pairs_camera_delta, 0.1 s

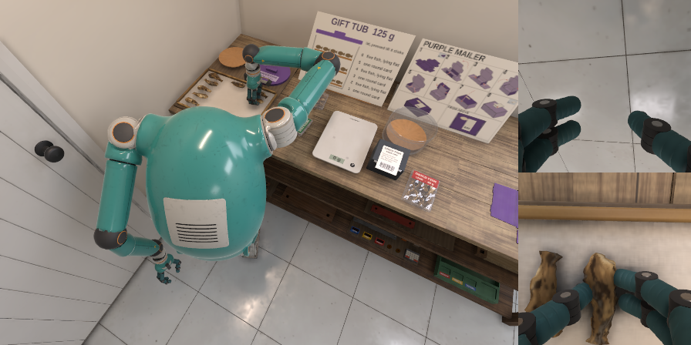R -12 -342 1236, 8 53 84, -42 79 -46, 17, tips 0 -18 146, 12 15 147, -12 19 147. L -418 494 1276, 13 74 66, 64 -57 52, 39, tips 0 29 146, 12 -28 146, -12 -28 146. Base. Camera 1678, -3 -51 -86

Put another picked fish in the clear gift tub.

R: position x=+0 y=+0 z=+1 rotation rx=+0.0 ry=+0.1 rz=+0.0 grip=-16 thumb thumb_x=+0 thumb_y=+1 thumb_z=+0 index index_x=+0 index_y=+0 index_z=+0 middle middle_x=+0 middle_y=-5 middle_z=+0 | L: grip=+1 thumb thumb_x=+0 thumb_y=+0 thumb_z=+0 index index_x=+0 index_y=+0 index_z=+0 middle middle_x=+0 middle_y=+0 middle_z=+0 | base forward=+0 left=+0 turn_left=+0.0
